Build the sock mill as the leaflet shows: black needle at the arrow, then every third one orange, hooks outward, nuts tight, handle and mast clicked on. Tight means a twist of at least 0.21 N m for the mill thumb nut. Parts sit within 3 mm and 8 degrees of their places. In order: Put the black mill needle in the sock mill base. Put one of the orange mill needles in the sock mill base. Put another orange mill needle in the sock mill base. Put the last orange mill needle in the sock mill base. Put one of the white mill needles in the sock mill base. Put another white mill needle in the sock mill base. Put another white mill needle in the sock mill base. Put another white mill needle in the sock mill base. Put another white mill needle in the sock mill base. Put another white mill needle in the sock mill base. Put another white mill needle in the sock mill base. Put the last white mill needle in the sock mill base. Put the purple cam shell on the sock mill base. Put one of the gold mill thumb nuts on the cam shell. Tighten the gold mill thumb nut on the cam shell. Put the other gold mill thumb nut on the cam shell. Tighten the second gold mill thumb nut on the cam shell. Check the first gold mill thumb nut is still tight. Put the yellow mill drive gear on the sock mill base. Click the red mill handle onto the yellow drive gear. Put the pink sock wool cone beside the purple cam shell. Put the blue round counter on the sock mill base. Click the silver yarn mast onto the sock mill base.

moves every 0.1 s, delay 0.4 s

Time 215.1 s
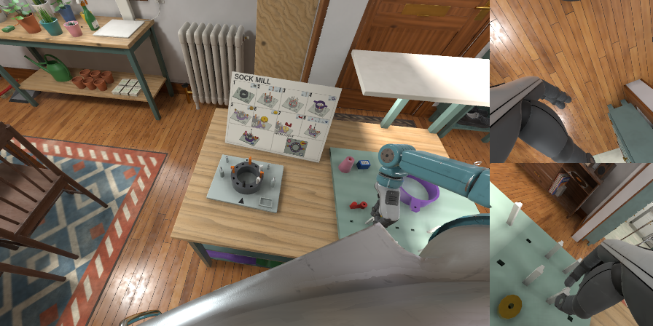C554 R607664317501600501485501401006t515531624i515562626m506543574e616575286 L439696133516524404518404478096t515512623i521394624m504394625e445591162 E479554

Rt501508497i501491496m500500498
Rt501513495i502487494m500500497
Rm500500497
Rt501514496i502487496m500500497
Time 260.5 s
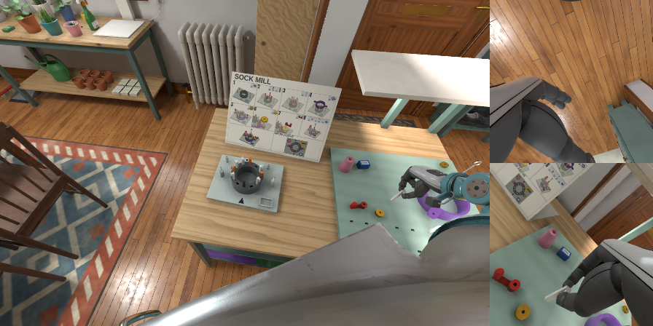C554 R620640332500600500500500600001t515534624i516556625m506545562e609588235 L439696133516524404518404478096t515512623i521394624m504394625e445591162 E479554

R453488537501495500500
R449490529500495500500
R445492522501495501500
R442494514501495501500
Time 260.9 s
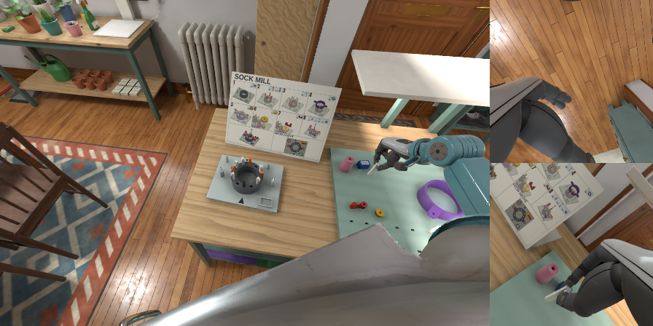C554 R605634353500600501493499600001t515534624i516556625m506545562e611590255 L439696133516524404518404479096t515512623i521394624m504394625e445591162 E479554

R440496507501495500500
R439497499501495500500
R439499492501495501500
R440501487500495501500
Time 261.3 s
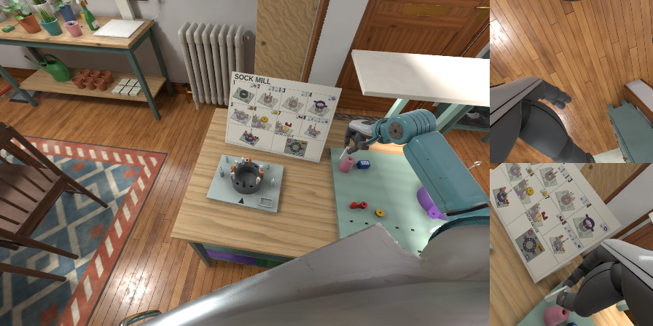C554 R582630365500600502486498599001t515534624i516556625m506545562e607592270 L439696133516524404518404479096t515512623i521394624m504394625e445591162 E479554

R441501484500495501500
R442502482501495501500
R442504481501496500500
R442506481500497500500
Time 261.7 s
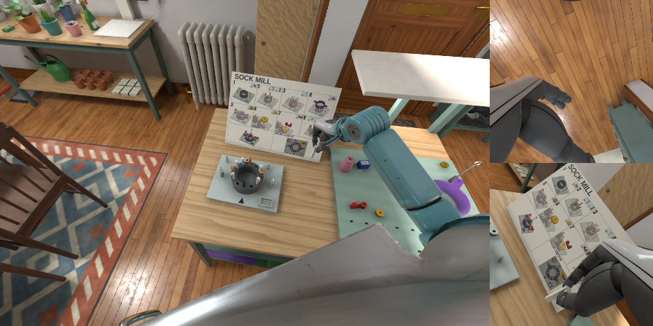C554 R556629363500600503479497598001t515534624i516556625m506545562e598598277 L439696133516524404518404479096t515512623i521394624m504394625e445591162 E479554

R442507482500497501500
R445512483
R451518484500498500500
R468524490
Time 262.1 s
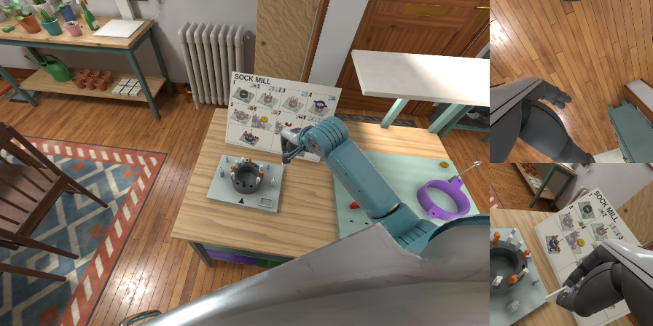C554 R531631356500600503472497596001t515534624i516556625m506545562e585604278 L439696133516524404518404478096t515512623i521394624m504394625e445591162 E479554

R486529495
R497529498
R500524499
R501514500
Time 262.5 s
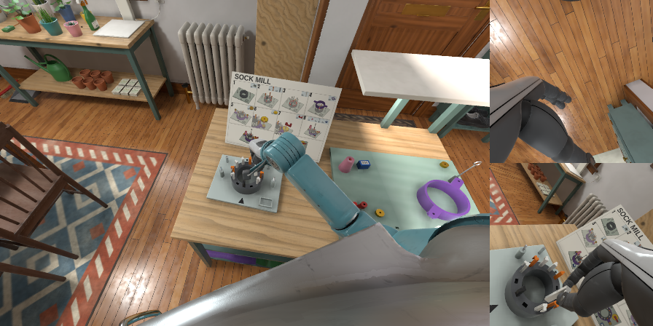C554 R508637348499600503469497595001t515534624i516556625m506545562e570609277 L439696133516524404518404478096t515512623i521394624m504394625e446591162 E479554

hold
hold
hold
R500500500
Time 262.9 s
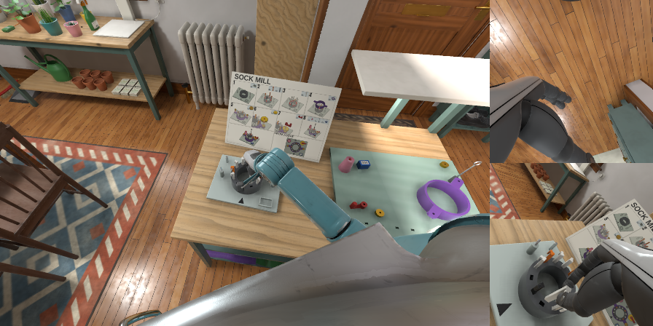C554 R506648348499600503469497595001t515534624i516556625m506545562e567610274 L439696133516524404518404478096t515512623i521394624m504394625e445591162 E479554

hold
R500501500
R500502500499501500500
R500503501498502500500
R501503501498503500500
R501503500498502499500
R500503500
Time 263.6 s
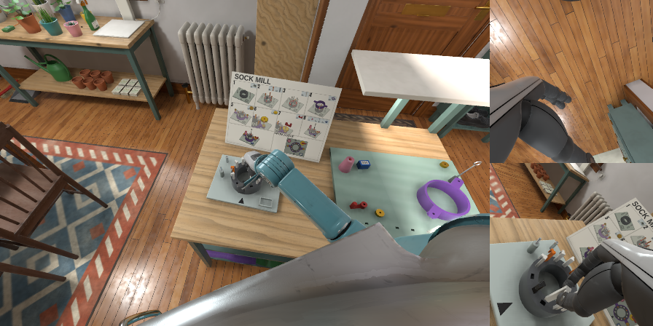C554 R507648348499600503469496595001t515534624i516556625m506545562e568610273 L439696133516524404518404478096t515512623i521394624m504394625e445591162 E479554

R499503500500500500500
R500503500
R500503500
R500504500
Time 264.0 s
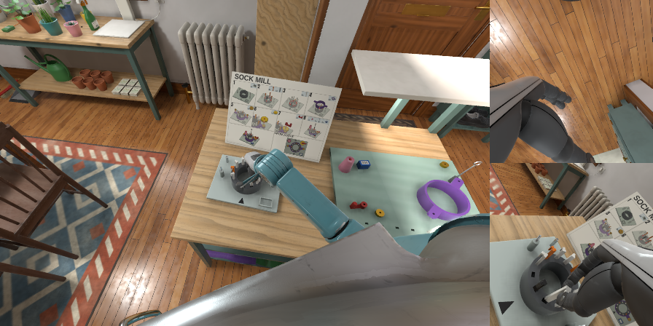C554 R507650348500600500472499596001t515534624i516556625m506545562e566610274 L439696133516524404518404478096t515512623i521394624m504394625e445591162 E479554

R500504500
R500503500
R500503500
R500505500
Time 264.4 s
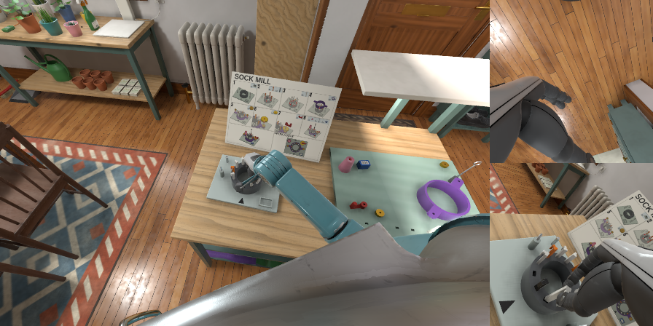C554 R507651348500600500472499596001t515534624i516556625m506545562e566610273 L439696133516524404518404478096t515512623i521394624m504394625e445591162 E479554

R500506500t503513496i502487496
R500506500
R500506500
R500506500
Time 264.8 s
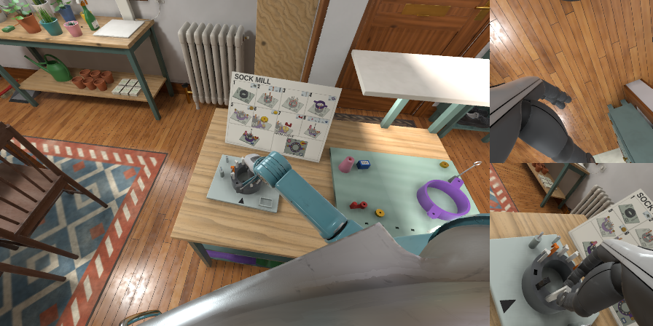C554 R507653348500600500472499596001t515534624i516556625m506545562e566610273 L439696133516524404518404478096t515512623i521394624m504394625e445591162 E479554

R500506500
R500506500
R500505500
R500505500
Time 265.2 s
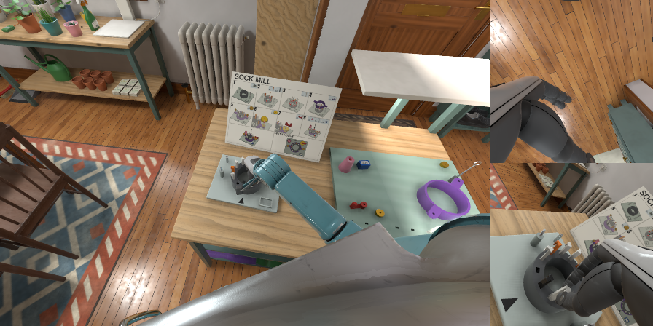C554 R507655348500600500472499596002t516534624i516556626m506545562e566610273 L439696133516524404518404478096t515512623i521394624m504394625e445591162 E479554

R500504500
hold
hold
Rt500507498i501493498
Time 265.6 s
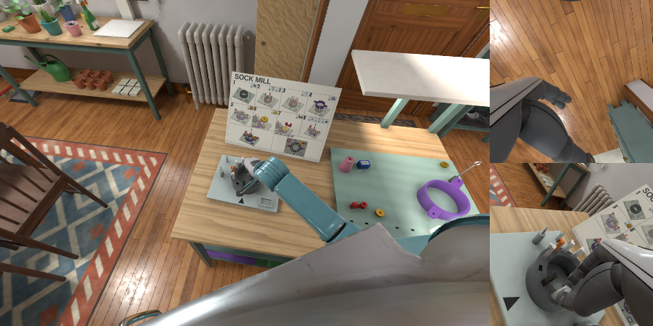C554 R507657348500600500472499596002t516534624i516556626m506545562e566610273 L439696133516524404518404478096t515512623i521394624m504394625e445591162 E479554

Rt500499500i500499500
Ri500501500
Rt501498500i500502500
Rt501498500i500502500
Rt500498500i499503500
R500500500t500492500i499510499m500499504
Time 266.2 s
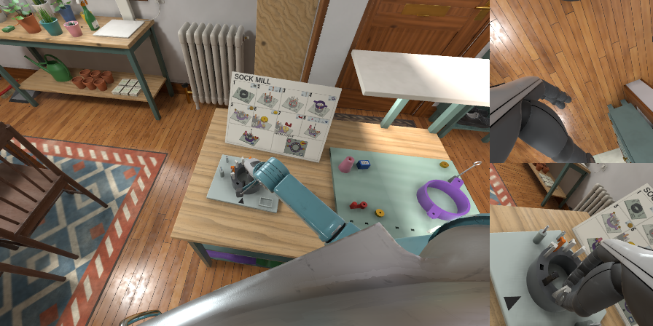C554 R507658348500600501472499596003t515533624i516557626m506545562e566610272 L439696133516524404518404478096t515512623i521394624m504394625e445591162 E479554

Rt499493500i499510499
Rt500496500m500499508
Rt499499500i500503500m500500505
hold
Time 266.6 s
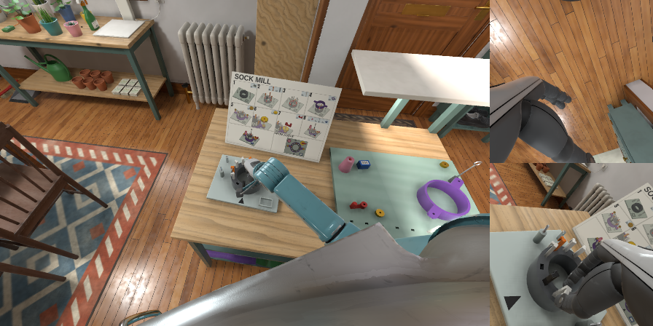C554 R507659348500600500472499596006t516531624i516559626m506545562e566610272 L439696133516524404518404478096t515512623i521394624m504394625e445591162 E479554

Rm500500502
Rm500500502
Rm500500502
Rm500500502
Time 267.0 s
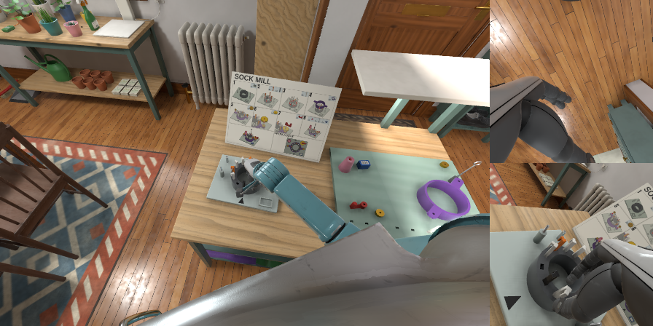C554 R507659348500600500472499596016t516525624i515569625m507544569e566610272 L439696133516524404518404478096t515512623i521394624m504394625e445591162 E479554

Rm500500502
Rm500500502
R500494500
R500484500
R503475500
R509471502
R522474504
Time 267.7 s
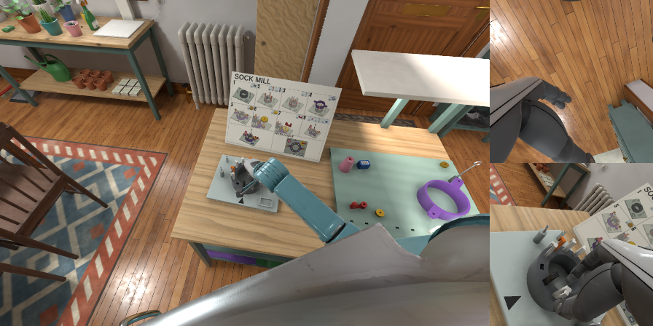C554 R507658348500600500472499596016t515525624i515569625m507543573e566610272 L439696133516524404518404479096t515512623i521394624m504394625e445591162 E479554

R540481507500501500500
R553489508
R558495508499502500500
R560498507500504500500
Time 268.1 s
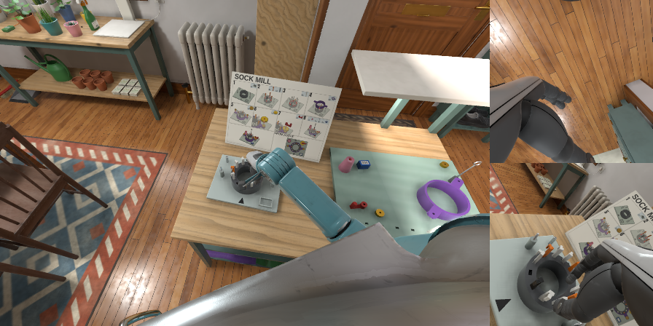C554 R510648349499600501472499596016t515525624i515569625m507544574e567610273 L439696133516524404518404478096t515512623i521394624m504394625e446591162 E479554

R561500504500505500500
R561501501500505500500
R561502500500506500500
R561503499500506499500
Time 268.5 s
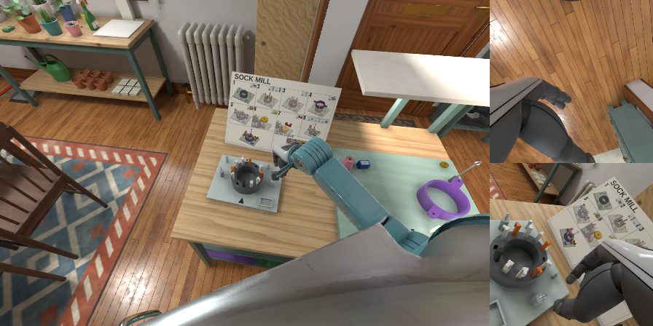C554 R532643352499600500475500597016t515525624i515569625m507544574e582607273 L439696133516524404518404479096t515512623i521394624m504394625e445591162 E479554

R561503498500506499500
R561502497500507500500
R561503496499507500500
R561503494499506499500
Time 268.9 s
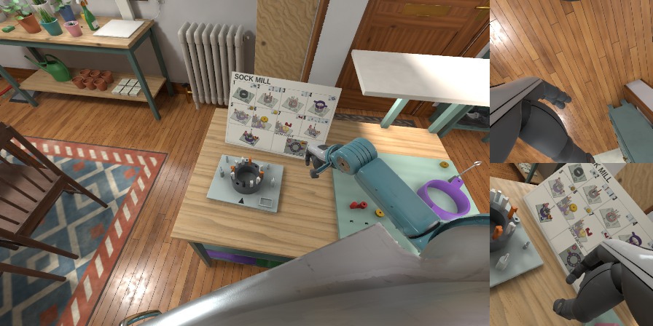C554 R559644353499600501483499599016t515525624i515569625m507544574e598600266 L439696133516524404518404478096t515512623i521394624m504394625e445591162 E479554

R561504492500506499500
R560504489500506500500
R558505485500506500500
R557506480500506499500
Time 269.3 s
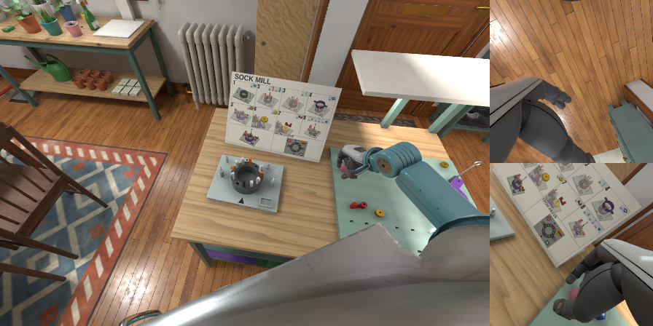C554 R585645351499600500492500600016t515525624i515569625m507544574e609592259 L439696133516524404518404478096t515512623i521394624m504394625e445591162 E479554

R556507476500506499500
R553508472500506499500
R551509468500506500500
R549509464500505500500
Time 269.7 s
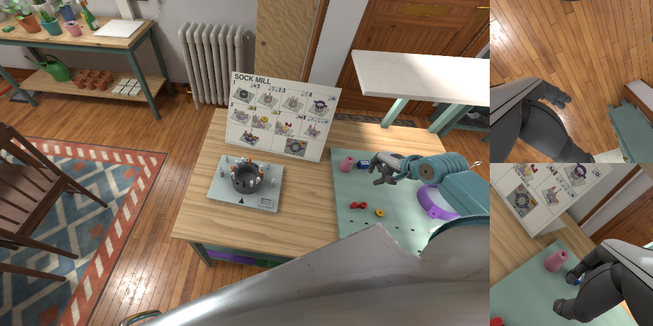C554 R611647346499600500501500600016t515525624i515569625m507544574e617583253 L439696133516524404518404479096t515512623i521394624m504394625e445591162 E479554

R546510461500504499500
R541510461499503499500e497496482
R535509463499502500500e491506484
R528508467500501500500
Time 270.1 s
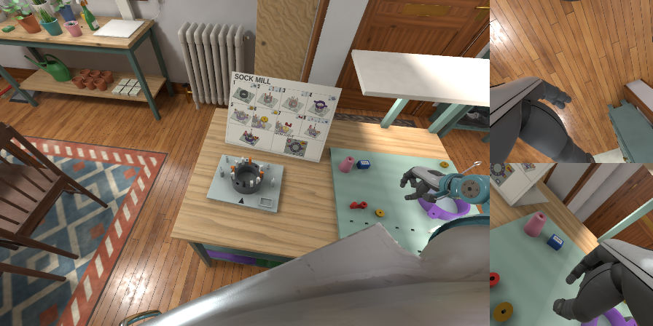C554 R634650333499600500510500600016t515525624i515569625m507544574e621576245 L439696133516524404518404478096t515512623i521394624m504394625e445591162 E479554

R521507471
R514505480
R507503491
hold
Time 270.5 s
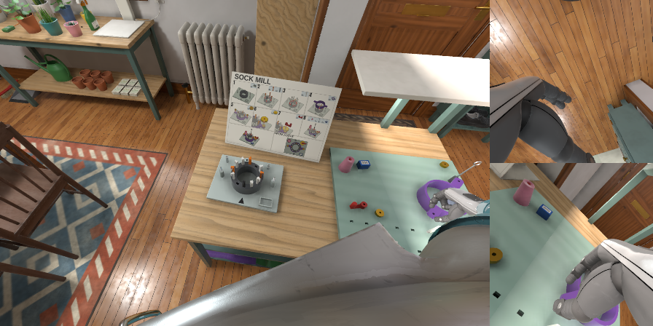C554 R651654317499600500514500599016t515525624i515569625m507544574e620574237 L439696133516524404518404479096t515512623i521394624m504394625e445591162 E479554

R500500500
hold
R500501500500503500500
R500505500500509500500
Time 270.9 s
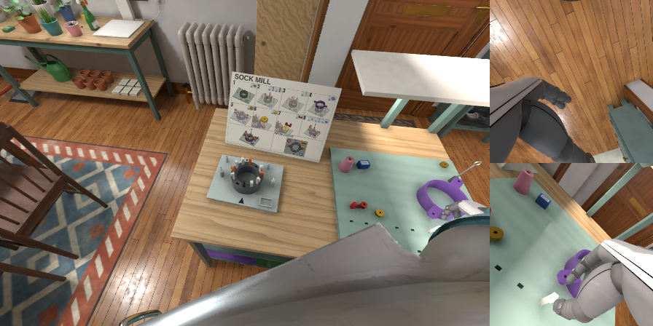C554 R656656310500600500514500599016t515525624i515569625m507544574e618576234 L439696133516524404518404478096t515512623i521394624m504394625e445591162 E479554

R500508500499510500500
R500510500
R500511501
R500512500
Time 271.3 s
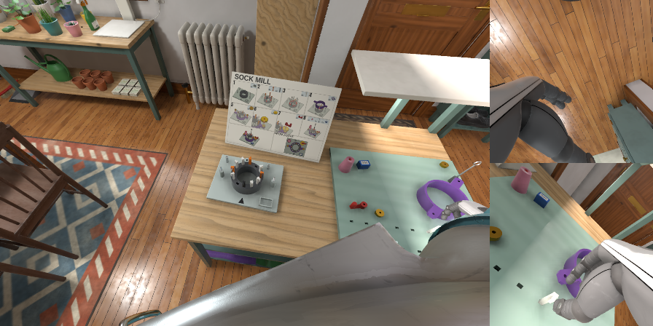C554 R656656310500600500517500598016t515525624i515569625m507544574e618576234 L439696133516524404518404478096t515512623i521394624m504394625e445591162 E479554

R500510500
R500508499
R500506500
R500503500
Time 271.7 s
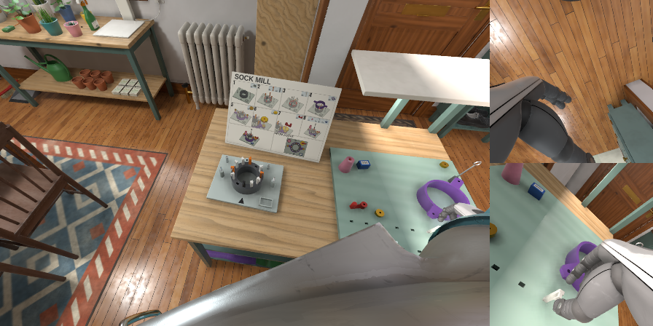C554 R656661310500600499524501597016t515525624i515569625m507544574e617577235 L439696133516524404518404479096t515512623i521394624m504394625e445591162 E479554

hold
hold
Rt500505500i500495500
hold
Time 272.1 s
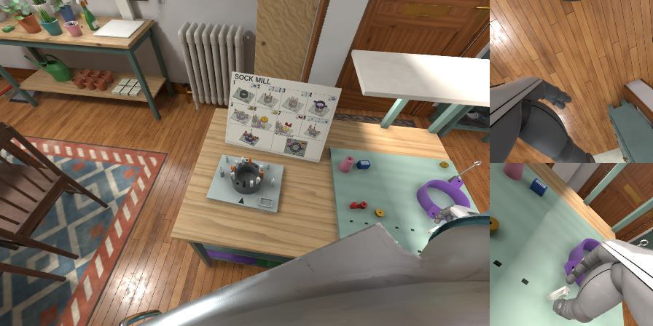C554 R656664310500600499524501597016t515525624i515569625m507544574e616580237 L439696133516524404518404478096t515512623i521394624m504394625e445591162 E479554

Rt500505500i500495500
Rt500505500i500495500
Rt500504500i500495500
Rt500504500i501494500
Rt500504500i501494500
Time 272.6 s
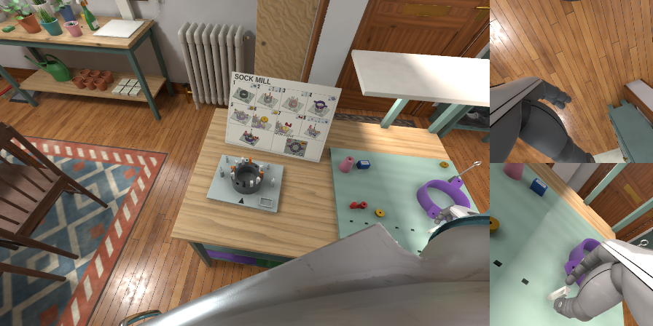C554 R656664310500600499524501597011t515528624i515565626m507544574e616580237 L439696133516524404518404479096t515512623i521394624m504394625e445591162 E479554

Rt500505500i501494500
Rt500503499i500497499
Rt501508497i501492497m500500498
Rt501513495i502488494m500500497
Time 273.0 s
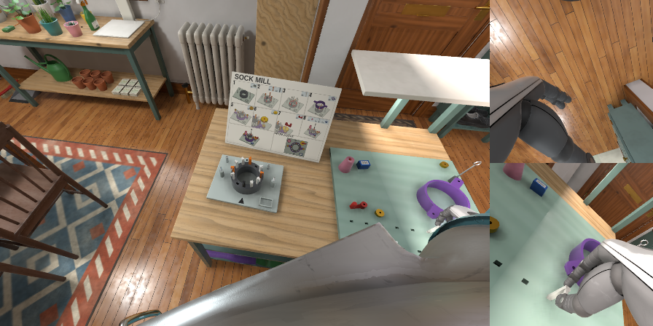C554 R656664310500600499524501597004t515533624i516560626m507544574e616580237 L439696133516524404518404478096t515512623i521394624m504394625e445591162 E479554

hold
Rt501514496i502487496m500500497
Rt501513496i502487496m500500497
Rm500500497
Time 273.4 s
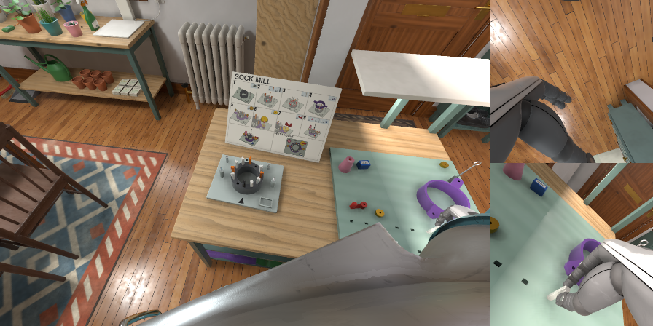C554 R656664310500600499524501597002t515534625i516558626m507544574e616580237 L439696133516524404518404478096t515512623i521394624m504394625e446591162 E479554

Rm500500497
hold
R500493500m500500497
R499482500
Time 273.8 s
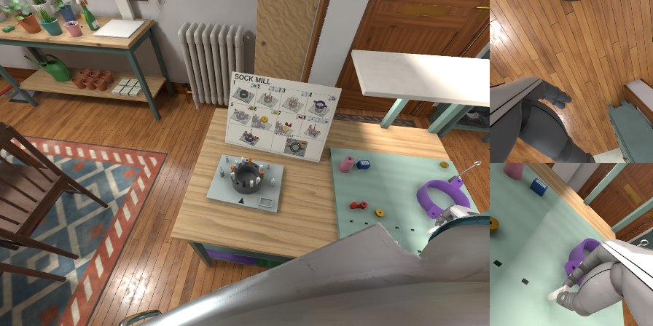C554 R656664310500600499524501597000t515535624i516557626m507544569e616580237 L439696133516524404518404478096t515512623i521394624m504394625e445591162 E479554

R496472503m500500497e505486488
R493464511e499494489
R487464523e498502498
R480470538500499500500m500501498e502504511
R474478549500498500500
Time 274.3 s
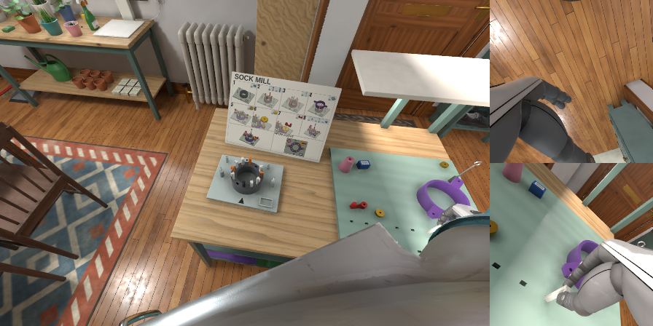C554 R656661310500600499524501597000t515535624i516557626m507544566e617578235 L439696133516524404518404479096t515512623i521394624m504394625e445591162 E479554

R471486553500497500500
R469491554500497500500
R466494553500497500500
R461495550500497500500
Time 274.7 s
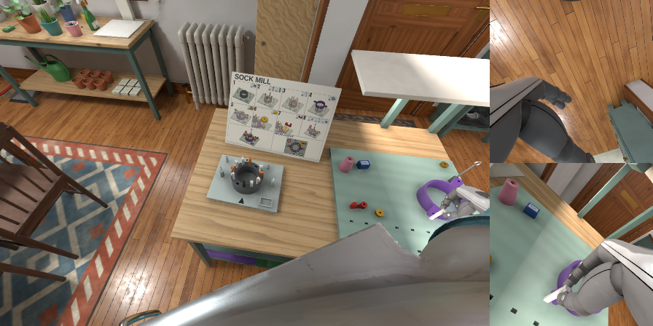C554 R650646320500600499523501597001t515535624i516557626m507544564e617577234 L439697133516524404518404478096t515512623i521394624m504394625e446591162 E479554

R457495545501497500500
R452495540501497500500
R448496536
R445496531501500500500
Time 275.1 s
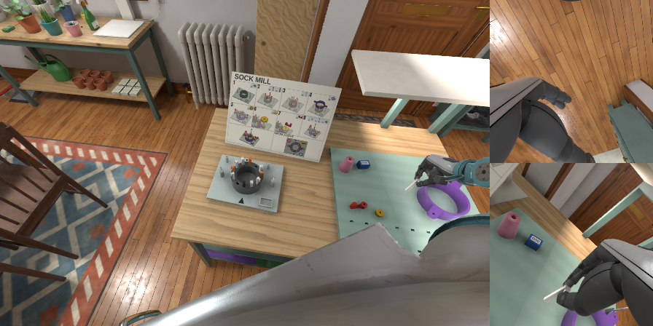C554 R636642343500600499519501598001t515535624i516557626m507545562e619580250 L439696133516524404518404479096t515512623i521394624m504394625e445591162 E479554

R443497526501502500500
R441497522501504500500
R440497519501506501500
R439497514501508501500
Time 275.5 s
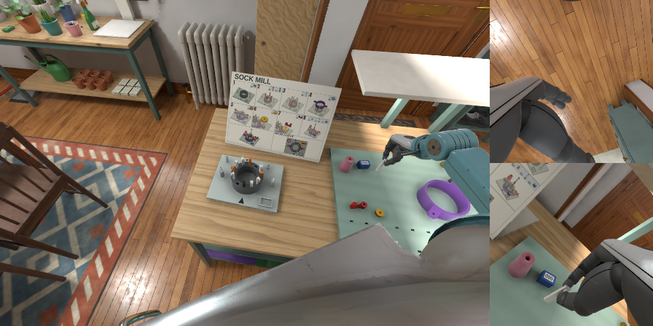C554 R616640360501600499516501599001t515535624i516557626m507545562e616584265 L439696133516524404518404479096t515512623i521394624m504394625e445591162 E479554

R438497510501509500500
R437496507501509500500
R437496503501510500500
R437496498500510500500
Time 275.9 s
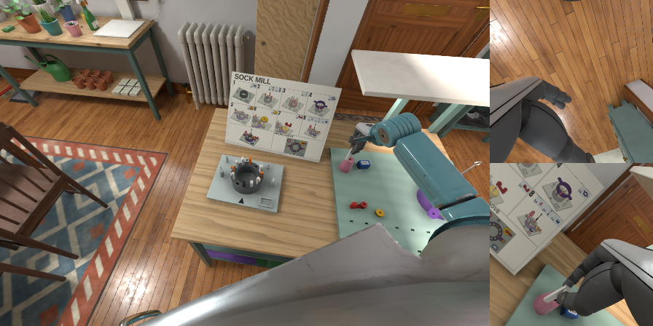C554 R591638370501600500521500598001t515535624i516557626m507545562e605593276 L439696133516524404518404479096t515512623i521394624m504394625e445591162 E479554

R437496494500511500500
R438496490501511500500
R438496485501511499500e453505508
R439496481500511499500e457501508
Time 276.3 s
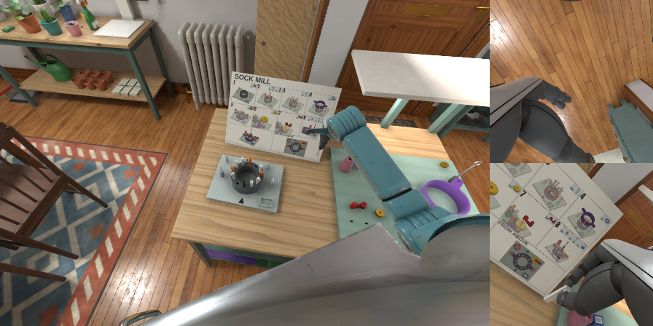C554 R564637373501600502535498594001t515535624i516557626m507545562e587601284 L439696133516524404518404479096t515512623i521394624m504394625e445591162 E479554

R441496478500511500500e455500504
R442497476500510500500e453499499
R442499474500509500500e452497496
R443502475500508500500e460493500
